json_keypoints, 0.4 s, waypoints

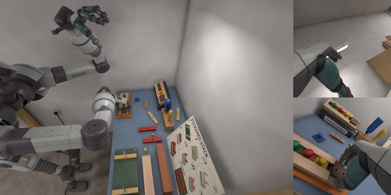R 618 252 60, 1 -1 -100, 100 0 1, 53, tips 22 21 153, 34 94 155, 9 95 155. L 615 84 755, 71 -46 -54, -38 40 -83, 119, tips 21 14 152, 30 -130 154, 6 -130 154. Base. Camera 757 -545 962, 6 71 -70, 99 -10 -1
{"right": {"points": [617.1, 253.1, 180.5, 581.7, 252.3, 60.2, 654.5, 252.5, 60.8], "thumb": [21.7, 21.2, 153.3], "index": [33.7, 94.1, 154.6], "middle": [9.4, 94.6, 154.7]}, "left": {"points": [530.4, 138.3, 820.3, 588.9, 111.4, 697.5, 641.6, 55.8, 813.5], "thumb": [21.4, 13.5, 151.9], "index": [29.9, -129.6, 153.6], "middle": [5.8, -130.1, 154.5]}, "base": [0.0, 0.0, 0.000]}

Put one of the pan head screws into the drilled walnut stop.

{"right": {"points": [637.9, 258.5, 213.4, 597.9, 257.6, 93.3, 679.0, 257.8, 93.6], "thumb": [21.8, 16.8, 153.3], "index": [33.7, 98.8, 154.6], "middle": [9.3, 98.8, 154.6]}, "left": {"points": [530.5, 137.7, 819.9, 589.0, 110.8, 697.1, 641.7, 55.1, 813.0]}, "base": [0.4, -0.2, 0.000]}
